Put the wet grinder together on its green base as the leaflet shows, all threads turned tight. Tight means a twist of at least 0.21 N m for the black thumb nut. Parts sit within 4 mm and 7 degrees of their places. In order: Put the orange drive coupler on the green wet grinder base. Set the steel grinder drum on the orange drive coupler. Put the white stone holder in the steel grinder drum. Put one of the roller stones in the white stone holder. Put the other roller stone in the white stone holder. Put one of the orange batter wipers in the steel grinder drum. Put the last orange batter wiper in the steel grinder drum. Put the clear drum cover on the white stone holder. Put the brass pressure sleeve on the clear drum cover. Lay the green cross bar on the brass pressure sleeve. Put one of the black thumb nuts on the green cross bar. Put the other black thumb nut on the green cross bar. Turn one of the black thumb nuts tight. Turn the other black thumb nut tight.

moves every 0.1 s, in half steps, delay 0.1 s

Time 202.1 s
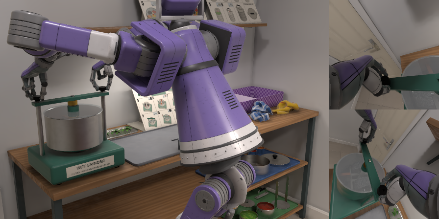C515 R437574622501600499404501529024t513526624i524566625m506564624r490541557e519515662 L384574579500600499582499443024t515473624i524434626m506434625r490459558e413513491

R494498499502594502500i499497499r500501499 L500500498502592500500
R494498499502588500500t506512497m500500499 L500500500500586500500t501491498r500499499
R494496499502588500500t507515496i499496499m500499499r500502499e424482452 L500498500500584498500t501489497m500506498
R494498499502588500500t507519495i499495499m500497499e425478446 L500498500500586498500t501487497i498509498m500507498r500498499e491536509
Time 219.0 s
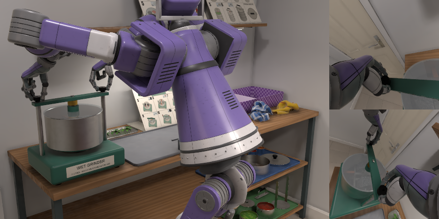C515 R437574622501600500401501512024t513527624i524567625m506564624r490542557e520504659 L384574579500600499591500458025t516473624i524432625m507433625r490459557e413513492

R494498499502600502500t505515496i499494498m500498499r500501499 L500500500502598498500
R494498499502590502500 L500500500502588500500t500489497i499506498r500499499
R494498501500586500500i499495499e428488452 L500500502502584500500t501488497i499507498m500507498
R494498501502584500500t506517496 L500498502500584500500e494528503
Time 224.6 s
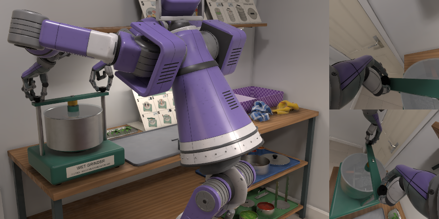C515 R437575622501600500401501517024t513526624i524566625m506565624r490541557e519509660 L384574579500600500589500454024t515472624i524433625m506433625r490459557e413513492

R496496498502596502500r500501499 L500500500502594500500
R494498499502590500500t506515497m500497499r500502499e422484455 L500500500502588500500t501491498r500498499
R494498499502586500500 L500498500502586500500t501487497i499506499m500507498
R494496499502586500500 L500498500502586500500t502485496i499507498m500508498
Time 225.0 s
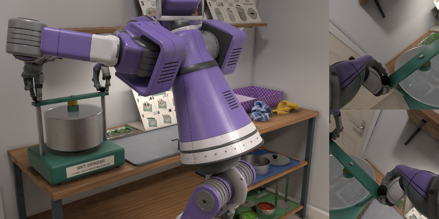C515 R437575622500600500432500573025t512526624i523566625m506565624r490543556e506506653 L384574579500600499543499410025t515473624i523433625m506432625r490457556e414517486

R494498499502586500500t507514497m500498499e432500449 L500498500500586500500e486544520
R494498499500596500500t508513497i499497499 L500500502500596500500e481554540
R494498501500606500500t508512497m500499499 L500500500500606498500t501486496m500507497
R494498501502586498500t508511497e448508452 L500498502502586498500t501487497m500506498
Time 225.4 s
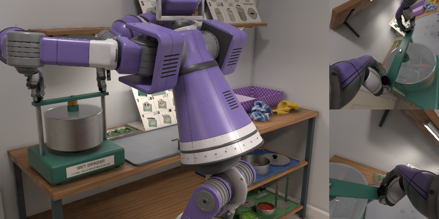C515 R437574621499600499489501599025t512526624i523566625m506565624r490543556e493507643 L384574579500600500481500402024t515472624i523433625m506433625r490456555e411526494

R494498501502544498500i500497499 L502498502502544500500t501488497i500506499
Rt508515496i500496499m500496499
Rt507519495i500494498m500493498 Lt501486497
Rt507520495i499492498 Lt501488497i499505499
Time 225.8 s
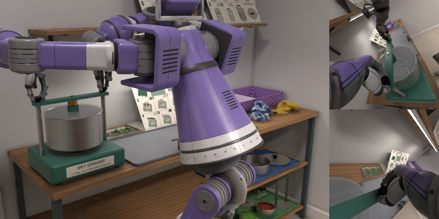C515 R437574621500600500518500598025t514526624i523566625m506566624r490543556e490508639 L384574579500600501453501412024t514473624i524434625m506433625r490456555e409527498

Rt503510498i500496499m500497499 L500500500498498500500t501494499i499502499m500503499
R496498502500496498500t500499500i500501500m500501500 L500500500498494500500t500500499i500499500m500499500
R496498502500484498500t500498500i500502500m500502500 L500500500498484500500t500501500i500499500
R498498502500470500500t500498500i500503500m500502500 L500500500500470500500t500501500i500498500m500498500
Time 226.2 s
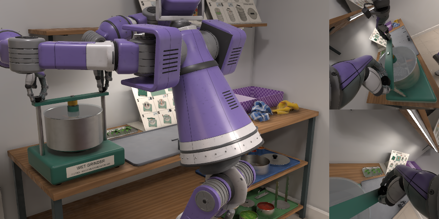C515 R436574622500600500514500599028t513524624i523566625m506568625r490543556e490507640 L384574579501600500457500410027t514475624i524433625m506432625r490456555e410527497

R500500500500448500500t501499500i500503501m500502500e529488525 L500500500500446500500t500502500i500497500m500498500
R502500500500424498500t501498500i500504500m500503500 L500500498500422502500t501503500i500496500m500496500
R502500500500410498500e558486546 L502498500500408502500t501504500i500496500m500496500r500502504e518478448
R502500500500406500500t500498500 L502498500500406500500r500503506
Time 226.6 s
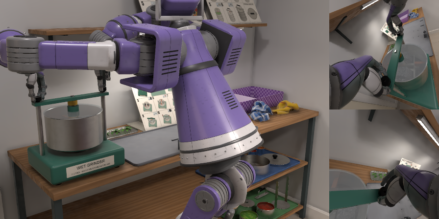C515 R436574621500600501475500597033t515522624i523570625m506570625r490543556e498505646 L384575579500600500496500400033t514477624i524429625m506429625r490456556e413524488

R502500500498408500500t499499499 L502498502500408500500r500502507
R500500502498408500500t500499500i500501500m500501500r500499503e574508550 L500502500500408500500r500501506
R500500502500404500500r500499505 L500500502500406500500r500501505
R500500502500402500500m500501500r500499505 L500500502500402500500
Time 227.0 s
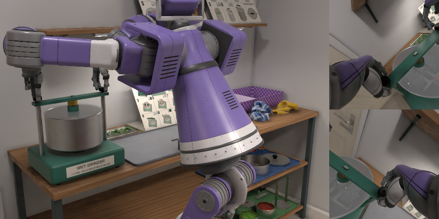C515 R436574621500600500421500561036t514521624i523572625m506571625r490543557e512506656 L384575579501600499558499418037t515479624i524427625m506427625r490459564e413521486

R502502502500406498500r500499505e566518535 L498498502500404502500
R500502502498408498500i500501500r500499505e551504520 L498500500500406502500
R500500500498410500500r500499504 L498500500500408500500
R498498502498416500500r500499503 L500502500498414500500
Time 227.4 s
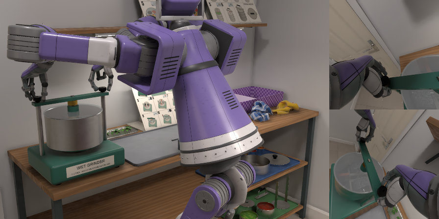C515 R437574621501600501400501491037t514520624i523573625m506572625r490541564e523508661 L384574579500600501598500478037t515479624i524427625m506427625r490460566e411518497

R498500502498418500500m500501500 L500500500498416500500
R496498502498416500500e494574515 L500500500498414498500
R498500500498414500500e479596510 L500502500498414498500e497494583
R500502500498408498500 L502504500496408498500e504480590
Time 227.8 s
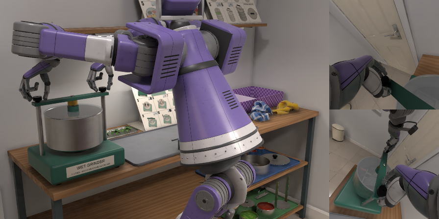C515 R436574621500600501422501437038t514520624i523573625m506573625r490540566e522521664 L384575579500600501593499537037t515479624i524427625m506427625r490460566e409518513

R500500500498398498500 L502500500496398498500e515458597
R500500500498400500500 L500500500498400498500e521456592
R500502498498436500500 L500498500498436500500
R500500498500476500500
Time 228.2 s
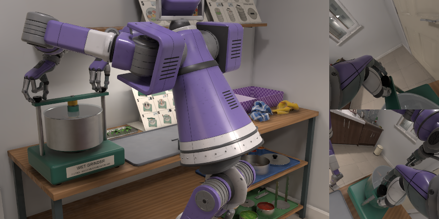C515 R436574622500600499472499404038t514520624i523573625m506573625r490540566e511528660 L384574579500600500555500584037t515480624i524427625m506427625r490460566e412511529

R502500498502496500500 L502500498500496500500
hold
hold
Rt501504500i500498500m500497500 Lt500496500i500504500m500504500
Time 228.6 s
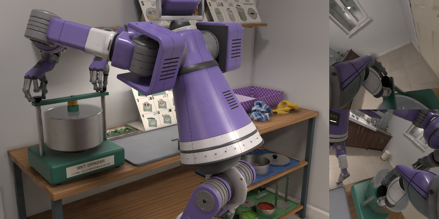C515 R436574621500600500474500403038t514520624i523573625m506573625r490540566e511528660 L384574579500600500553500585037t515479624i524427625m506427625r490460566e412511529

R500500502500502500500t501505500i500496500m500496500 L500500500500504500500t500494500i500505500m500505500
R500500500500506500500t500505500 L500500500500506500500i500505500m500505500
R500500500500510500500t500504500i500496500m500496500 L500500500500510500500t500495500i500504500m500504500
R500500500500522500500t500504500i500496500m500496500 L500500500500522500500t500496499i500501499m500502499e501488488
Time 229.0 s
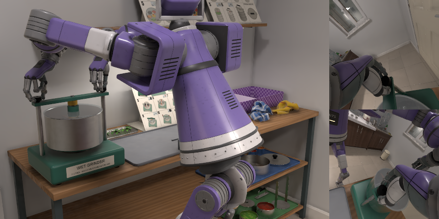C515 R436574621500600500471500404030t515525624i523569625m506569625r490540566e512528660 L384574579500600500555500583028t515475625i524432625m506432625r490460566e412511528

R500500500500538500500t500499500i500499501m500499501 L500500500500538500500t501488497i499505499m500505498r500499498
R500500500502568500500t501507498i500498499m500499499r500500499 L500500500500568500500t501481494i499508497m500508496r500500497
R500500500502594500500t502515496i499494498m500496498r500500497e559460519 L500500498500592500500t501481494i499509498
R500500500500598502500t503521494i499491497m500493497e552444512 L500498498502598500500m500508497r500500497
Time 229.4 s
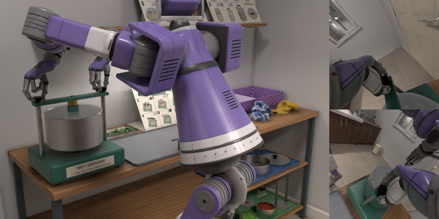C515 R436575622501600501433502426026t514527624i524568625m506566624r490540565e520524663 L384575579500600499586500551024t516473624i524433625m506433625r490460563e411508519

R500498498498590502500r500500497 L500498498502590500500t501480494i499510498m499510497r500500497
R498498496498586502500t504520494i498489497m500494498r500500497 L498498500500586500500
R498498496498584500500t504520494m500494498e499448490 L498498500500582500500i498511497r500500497e507510423
R498498496500582500500t505521494r500500497 L500498500502582500500t501482495m500509497
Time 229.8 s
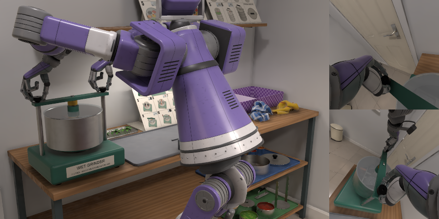C515 R437575622501600500402501478023t513527624i523567625m506564624r490540561e525514663 L384575579500600499600500492024t515472624i524434625m505434625r490460560e411509503

R496498496500588500500t505520494i499491498r500501497 L500498500502586498500t501484495i498508497m501508497r500499497
R496498496500596502500m500496498e451476475 L500498500502596498500t501485496i499508498m501507497e512518428
R496496496500600502500t506519495i499492498m500496499r500501498 L500500500502600498500t501486496i499507498r500499498
R494496497502598502500t507518495i499493498m500497499r500501498 L500498498502596500500r500499499
